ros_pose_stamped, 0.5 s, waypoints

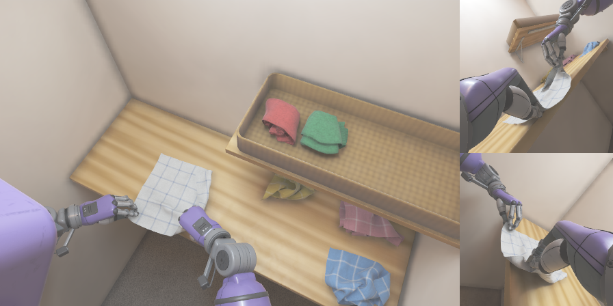R 416 49 862, 15 38 -91, 33 85 41, 0, tips 16 44 124, 22 54 127, 4 46 124, -12 47 122. L 384 224 820, 45 -46 -77, -54 55 -64, 0, tips 12 -41 125, 17 -52 126, 3 -49 125, -13 -47 122. Base. Camera 232 -213 1748, 42 26 -87, 44 -90 -5
right_pose: {position: {x: 0.4156, y: 0.0491, z: 0.8621}, orientation: {x: 0.181, y: 0.961, z: 0.203, w: 0.040}}
right_gripper: {position: 0.0000}
right_thumb: {thumb_x: 0.0162, thumb_y: 0.0443, thumb_z: 0.1238}
right_index: {index_x: 0.0219, index_y: 0.0539, index_z: 0.1267}
right_middle: {middle_x: 0.0040, middle_y: 0.0463, middle_z: 0.1240}
right_ring: {ring_x: -0.0125, ring_y: 0.0473, ring_z: 0.1221}
left_pose: {position: {x: 0.3839, y: 0.2243, z: 0.8202}, orientation: {x: -0.355, y: 0.871, z: -0.316, w: 0.129}}
left_gripper: {position: 0.0000}
left_thumb: {thumb_x: 0.0119, thumb_y: -0.0414, thumb_z: 0.1251}
left_index: {index_x: 0.0170, index_y: -0.0521, index_z: 0.1258}
left_middle: {middle_x: 0.0032, middle_y: -0.0493, middle_z: 0.1250}
left_ring: {ring_x: -0.0127, ring_y: -0.0468, ring_z: 0.1220}
base: {forward: 0.0000, left: 0.0000, turn_left: 0.000}

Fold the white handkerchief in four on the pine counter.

right_pose: {position: {x: 0.4161, y: 0.0491, z: 0.8621}, orientation: {x: 0.183, y: 0.961, z: 0.202, w: 0.042}}
right_gripper: {position: 0.0005}
right_thumb: {thumb_x: 0.0217, thumb_y: 0.0855, thumb_z: 0.0961}
right_index: {index_x: 0.0180, index_y: 0.0229, index_z: 0.1101}
right_middle: {middle_x: 0.0054, middle_y: 0.0356, middle_z: 0.1170}
right_ring: {ring_x: -0.0125, ring_y: 0.0472, ring_z: 0.1221}
left_pose: {position: {x: 0.3836, y: 0.2241, z: 0.8199}, orientation: {x: -0.355, y: 0.871, z: -0.316, w: 0.129}}
left_thumb: {thumb_x: 0.0171, thumb_y: -0.0671, thumb_z: 0.1148}
left_index: {index_x: 0.0192, index_y: -0.0360, index_z: 0.1198}
left_middle: {middle_x: 0.0041, middle_y: -0.0439, middle_z: 0.1223}
left_ring: {ring_x: -0.0127, ring_y: -0.0475, ring_z: 0.1219}
base: {forward: -0.0002, left: 0.0000, turn_left: 0.000}
